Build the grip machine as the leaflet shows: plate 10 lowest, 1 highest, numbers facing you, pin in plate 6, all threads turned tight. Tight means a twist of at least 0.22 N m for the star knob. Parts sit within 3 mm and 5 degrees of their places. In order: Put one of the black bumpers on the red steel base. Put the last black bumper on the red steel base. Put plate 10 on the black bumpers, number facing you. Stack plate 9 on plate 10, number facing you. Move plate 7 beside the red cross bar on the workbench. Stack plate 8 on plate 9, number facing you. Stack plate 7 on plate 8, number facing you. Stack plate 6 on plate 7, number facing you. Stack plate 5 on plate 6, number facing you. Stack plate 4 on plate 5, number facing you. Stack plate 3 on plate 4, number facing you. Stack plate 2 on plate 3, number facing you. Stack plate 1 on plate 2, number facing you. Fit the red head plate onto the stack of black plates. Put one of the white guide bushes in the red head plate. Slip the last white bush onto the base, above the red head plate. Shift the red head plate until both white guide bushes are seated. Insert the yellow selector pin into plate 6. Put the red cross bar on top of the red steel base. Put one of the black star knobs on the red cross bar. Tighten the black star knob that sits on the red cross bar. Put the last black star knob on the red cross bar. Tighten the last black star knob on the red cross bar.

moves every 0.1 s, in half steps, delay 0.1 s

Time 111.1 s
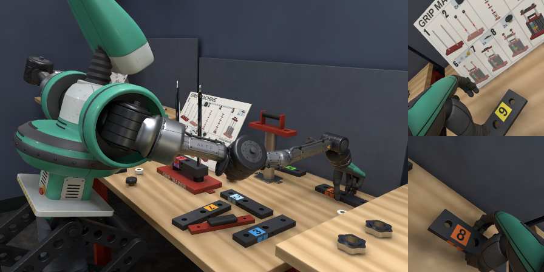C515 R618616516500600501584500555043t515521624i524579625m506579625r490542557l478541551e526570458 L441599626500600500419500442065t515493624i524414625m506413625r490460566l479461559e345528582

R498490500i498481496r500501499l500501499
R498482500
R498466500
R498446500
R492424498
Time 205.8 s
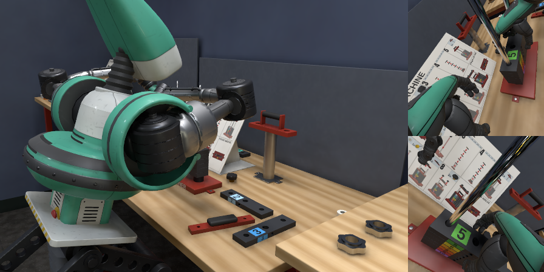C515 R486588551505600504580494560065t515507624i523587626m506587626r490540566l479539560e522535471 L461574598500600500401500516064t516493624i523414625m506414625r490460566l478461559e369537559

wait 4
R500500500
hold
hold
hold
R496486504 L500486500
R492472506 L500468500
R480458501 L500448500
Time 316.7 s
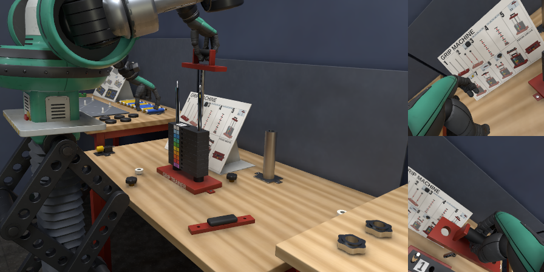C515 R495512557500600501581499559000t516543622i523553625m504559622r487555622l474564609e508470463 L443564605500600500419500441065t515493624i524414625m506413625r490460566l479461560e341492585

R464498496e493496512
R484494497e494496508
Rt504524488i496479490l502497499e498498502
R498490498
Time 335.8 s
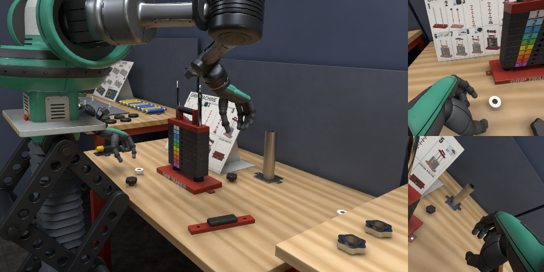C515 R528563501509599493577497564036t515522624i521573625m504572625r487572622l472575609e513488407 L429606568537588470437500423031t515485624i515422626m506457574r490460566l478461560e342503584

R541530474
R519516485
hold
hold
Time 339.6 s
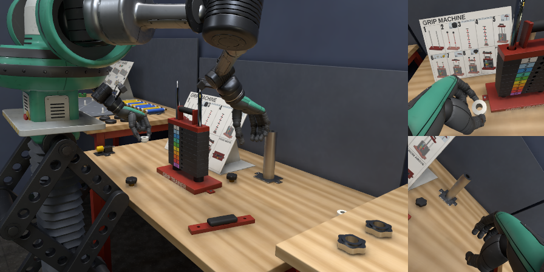C515 R533567498510599494577497564036t515522624i521573625m504572625r487572622l472575609e512490404 L447581574536588468433500426016t514475624i515432625m507456564r490459558l478459552e341495585

L549418549500510498500
L555416545500510498500
L556410539500510500500
L551400525498512500500
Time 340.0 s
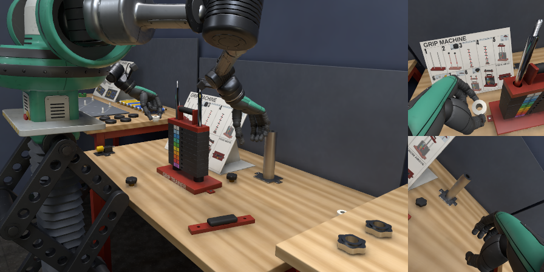C515 R533567498510599494577497564036t515522624i521573625m504572625r487572622l472575609e512490404 L457564584534588465427500431016t514475624i515432625m507456564r490459558l478459552e343494586

L547392513500514500500
L538386494500514500500
L527386479500514500500
L522396461500510500500
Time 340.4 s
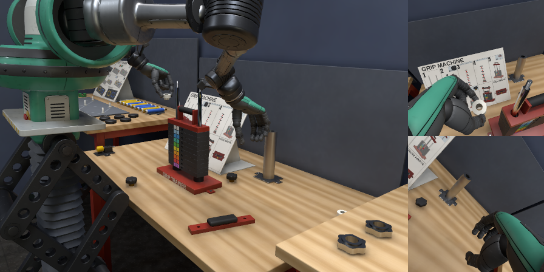C515 R533567498510599494577497564036t515522624i521573625m504572625r487572622l472575609e512490404 L466541585530588462421500438016t514475624i515432625m507456564r490459558l478459552e347494588

L519410451500506500500e521492513
L517434453
L514458467
L509482481
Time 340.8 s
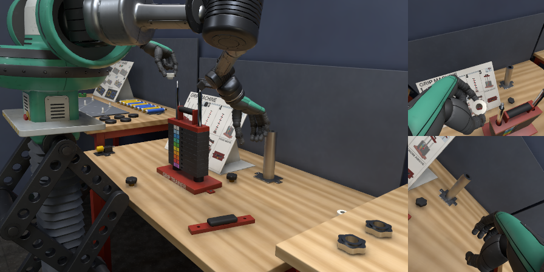C515 R533567497510599494577497564036t515522624i521573625m504572625r487572622l472575609e512490404 L469524576528588461419500442016t514475624i515432625m507456564r490459558l478459552e352493590

hold
L500498500
hold
hold
R500500500 L506502492498500500500
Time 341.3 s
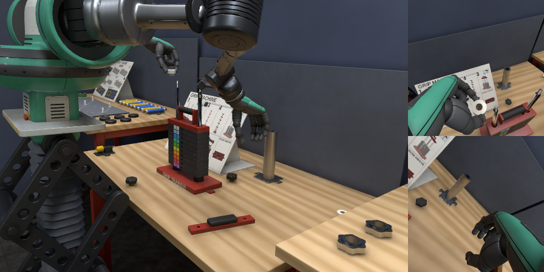C515 R533567498510599494577497564036t515522624i521573625m504572625r487572622l472575609e512490404 L470523574528588461419500442016t514475624i515432625m507456564r490459558l478459552e352493591

L511504483
L519508473498500500500
L524510465498500500500
L522512467498500500500
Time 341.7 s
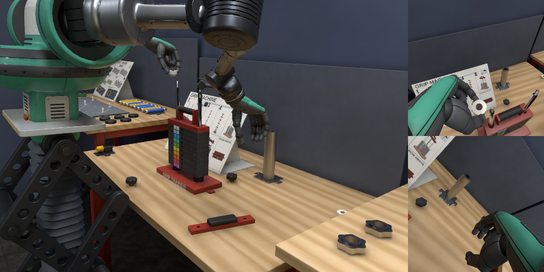C515 R533567498510599494577497564036t515522624i521573625m504572625r487572622l472575609e512490404 L473524570528587460419499442016t514475624i515432625m507456564r490459558l478459552e357495592

L515516475498500500500
L507522486
L502526494
L500528500
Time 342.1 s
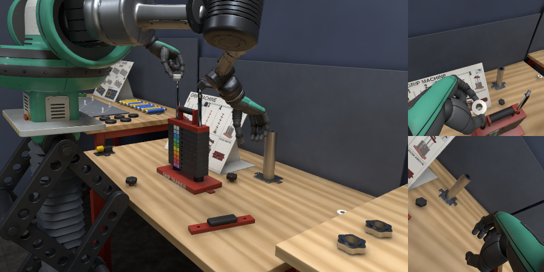C515 R533567498510599494577497564036t515522624i521573625m504572625r487572622l472575609e512490404 L476528566528587459419498442016t514475624i515432625m507456564r490459558l478459552e360497593

L498528500
L498524500
L500516500
hold
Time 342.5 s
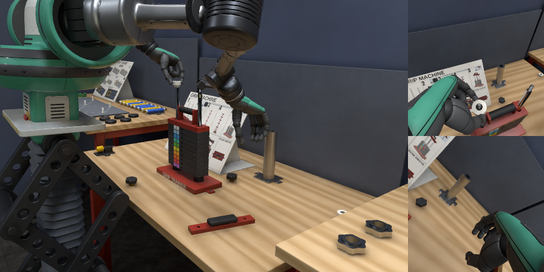C515 R533567498510599494577497564036t515522624i521573625m504572625r487572622l472575609e512490404 L476533566528587459419499442016t514475624i515433625m507456564r490459558l478459552e359498592

hold
hold
L500502502
L498498502
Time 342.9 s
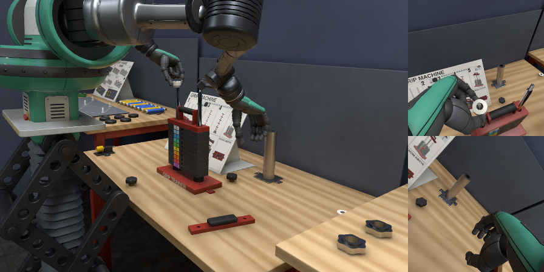C515 R533567498510599494577497564036t515522624i521573625m504572625r487572622l472575609e512490404 L476533566528587459419499442015t514474624i515433625m507456564r490459558l478459552e359498592

L498498502498500502500
hold
hold
L498502500
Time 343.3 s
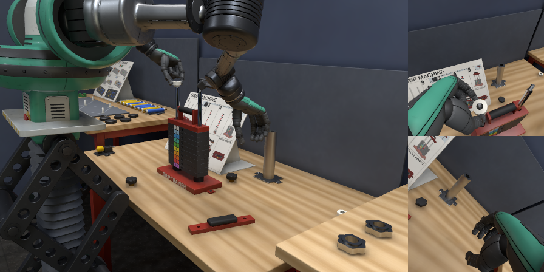C515 R533567498510599494577497564036t515522624i521573625m504572625r487572622l472575609e512490404 L476533566527587458419498442015t514474624i515433625m507456564r490459558l478459552e359498592

L500502500
hold
L502502502
hold
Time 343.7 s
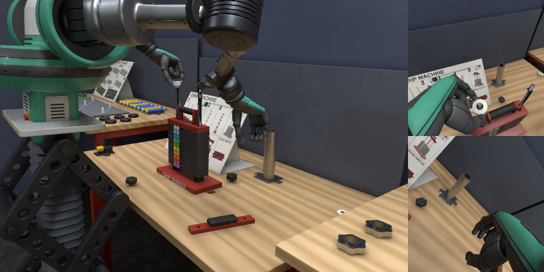C515 R533567498510599494577497564036t515522624i521573625m504572625r487572622l472575609e512490404 L476533566527587458419498442015t514474624i515433625m507456564r490459558l478459552e359498592

L500504502
L498504502
L498506500
hold
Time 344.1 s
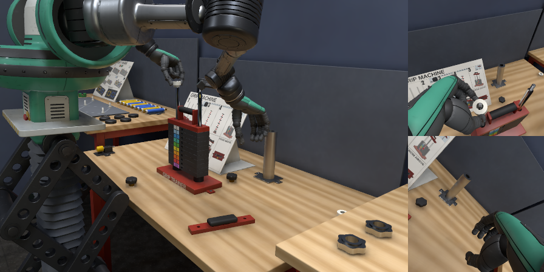C515 R533567498510599494577497564036t515522624i521573625m504572625r487572622l472575609e512490404 L475534566528587458419498442015t515474624i515433625m507456564r490459558l478459552e359498592

L500506500
L500506500
hold
hold
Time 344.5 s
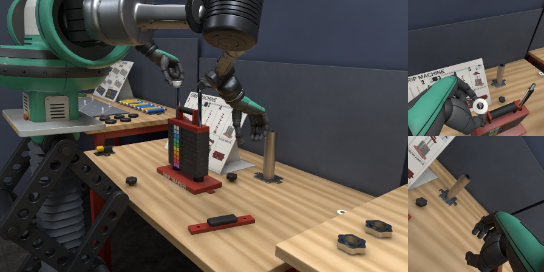C515 R533567498510599494577497564036t515522624i521573625m504572625r487572622l472575609e512490404 L475534566528587458419498442015t515474624i515433625m507456564r490459558l478459552e359498592

hold
L502502498498500502500
L502498498498500504500
L502498498498500506500
L500498500498500506500
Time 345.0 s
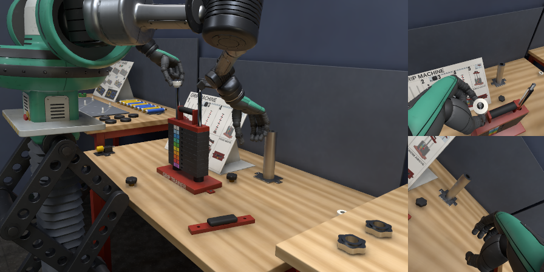C515 R533567498510599494577497564036t515522624i521573625m504572625r487572622l472575609e512490404 L475534566525587458419495442015t514474624i515433625m507456564r490459558l478459552e360498593

Lt501496499i501504499r499499500l500500501
L498500498t501497499i501503499m500500502r499500501
Lr500500502l501500502
L500502498t500497499m500501502l501501502
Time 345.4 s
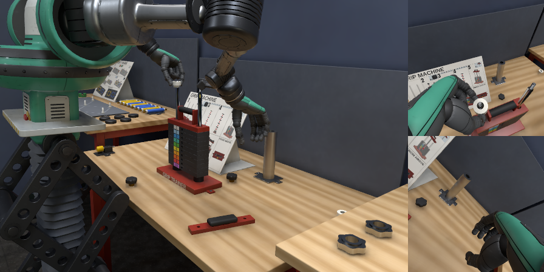C515 R533567498510599494577497564036t515522624i521573625m504572625r487572622l472575609e512490404 L475534566524587457419494442015t515474624i515432625m507456566r490458559l478459553e360498593

L502502498m500501502
L504502498
L504500500
L502500502
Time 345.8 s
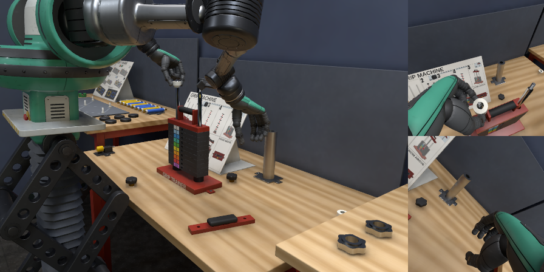C515 R533567498510599494577497564036t515522624i521573625m504572625r487572622l472575609e512490404 L476534566524587457419494442015t514474624i516433625m507457568r490458560l479460554e361498593

L500502504
L500502504
L498502504
L496500502
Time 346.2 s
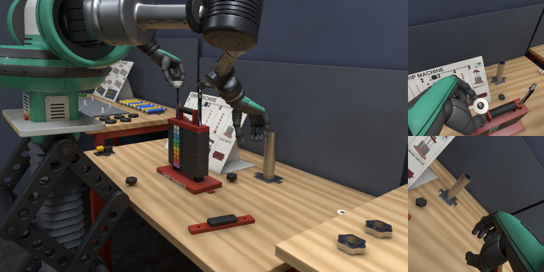C515 R533567498510599494577497564036t515522624i521573625m504572625r487572622l472575609e512490404 L476534567524587457419494442015t514474624i516433625m507457568r490458560l479460554e361498593

L496500500
L498500498
L500502496
Lt501497500i500503500r500500501
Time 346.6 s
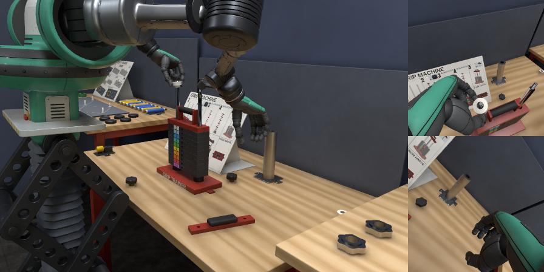C515 R533567498510599494577497564036t515522624i521573625m504572625r487572622l472575609e512490404 L475535567524587457419494442015t514474624i516433625m507457568r490458560l479460554e360498593

L500504498
L500504498
Li500505499
hold
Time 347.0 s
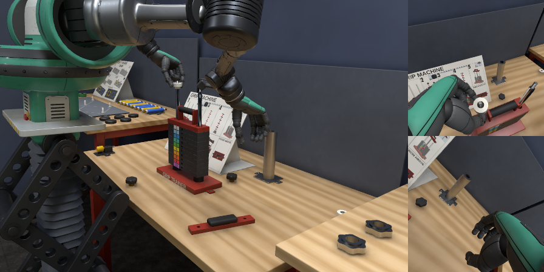C515 R533567498510599494577497564036t515522624i521573625m504572625r487572622l472575609e512490404 L476535566524587457419494442014t515473624i515432626m507457568r490458561l479460555e360498593

hold
L498512498
L498530498i501505499
L496554498498500500500
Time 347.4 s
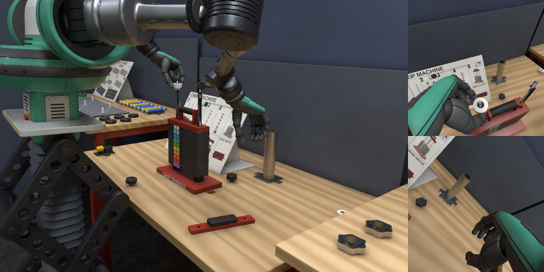C515 R533567498510599494577497564036t515522624i521573625m504572625r487572622l472575609e512490404 L476538566524587457419494442014t515473624i515432625m507457568r490458561l479460555e360499593

L496572498496500498500t500498499i501506499r500500499
L494584498496500498500t500497499i501507499m500499499
L494586498496500498500i501508498m500499498r500500498l500499499
L494578496l500499498
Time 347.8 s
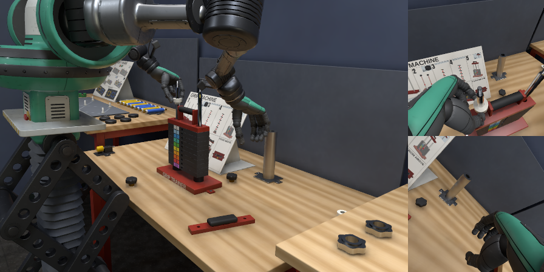C515 R533567498510599494577497564036t515522624i521573625m504572625r487572622l472575609e512490404 L475554567525586455419493442013t515471623i515431626m507456567r490459560l479460554e359503592

L494562496498500500500m500500498r499499498
L494544496e504506500
L496526496t500497500
L496514494
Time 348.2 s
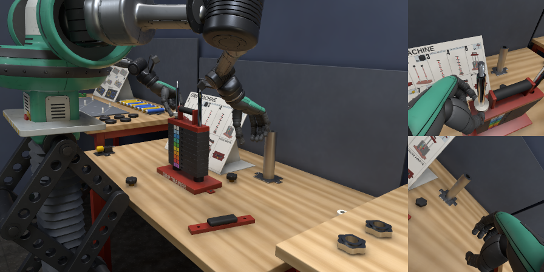C515 R533567498510599494577497564036t515522624i521573625m504572625r487572622l472575609e512490404 L475563567525585454419493442012t515471623i515431625m507456565r490458558l478459553e360505592

L496508494
L496508494
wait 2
L498510494r500500499
L498512494496502502500
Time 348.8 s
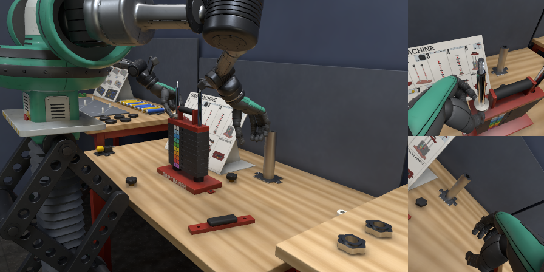C515 R533567498510599494577497564036t515522624i521573625m504572625r487572622l472575609e512490404 L475563567526585455419494442012t515470624i515431625m507456565r490458558l478459553e360505592

L498512494t500498499
L496514494
L494514494498500504500
hold
L492514492
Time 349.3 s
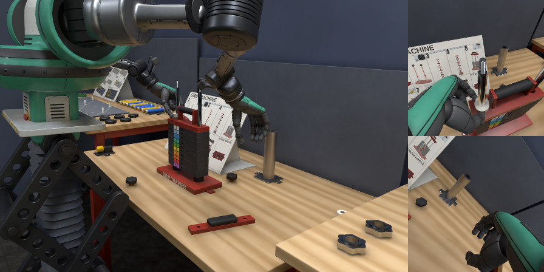C515 R533567498510599494577497564036t515522624i521573625m504572625r487572622l472575609e512490404 L475563567526585454419493442012t515471623i516432625m507456565r490458557l478459552e360505592

L489514491i500507499
L491514488
L493514488
L497514488
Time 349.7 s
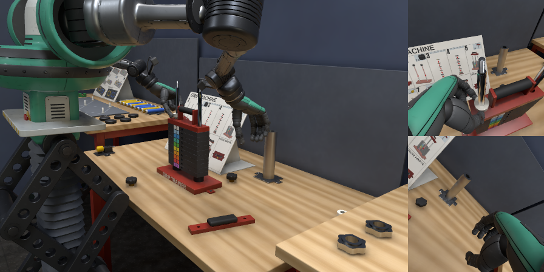C515 R533567498510599494577497564036t515522624i521573625m504572625r487572622l472575609e512490404 L475563567527585454419494442012t515470623i515430625m507456565r490458557l478459552e360505591

L499516488
L499516490t501499500
L500516492
L498514494
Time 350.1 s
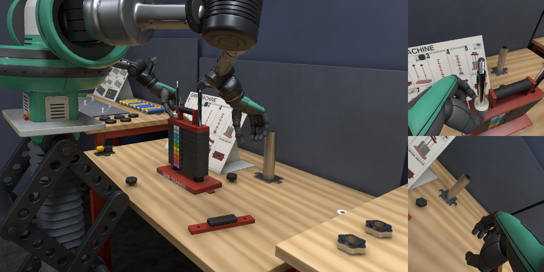C515 R533567498510599494577497564036t515522624i521573625m504572625r487572622l472575609e512490404 L475563567526585454419494442012t515470623i515432625m507456565r490458557l478459552e360505592

hold
L496516492
L493516490t501497499
hold
hold
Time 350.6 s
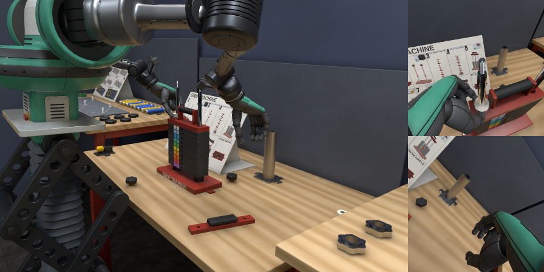C515 R533567498510599494577497564036t515522624i521573625m504572625r487572622l472575609e512490404 L475563567526585454419494442012t515470623i515432625m507456565r490458557l478459552e360505592

Lt500498500
hold
Li500506500
L493516488t500499500i500502500
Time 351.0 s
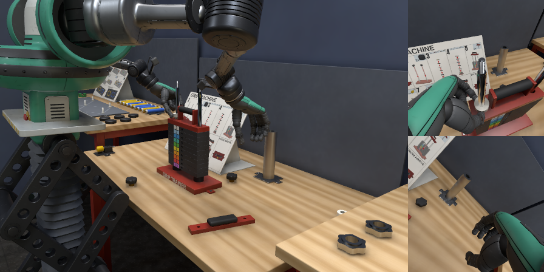C515 R533567498510599494577497564036t515522624i521573625m504572625r487572622l472575609e512490404 L475563567527585454419494442012t515470624i515432625m507456565r490458557l478459552e360505592

L493516488496502506500t500501500i500499500
L493518488t500502500i500499500
Lt500503500i500499500
L495516490496500506500t500503500i500499500
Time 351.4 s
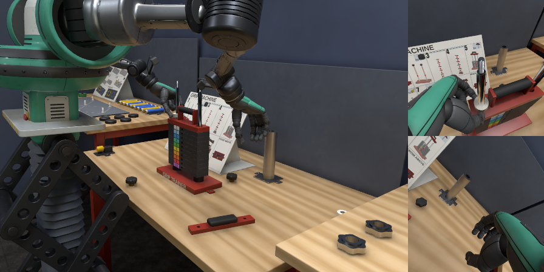C515 R533567498510599494577497564036t515522624i521573625m504572625r487572622l472575609e512490404 L475563566526585454419493442015t515472624i515428625m507456565r490458557l478459552e360505592

Lt500507500i500496500m500500501r500500501l500500501
Lt500509501i500494501m500501505r500500502l500500503
Lt500508501i500493501m500500506r501503504
Li500493501m499500506r501503504l500500503
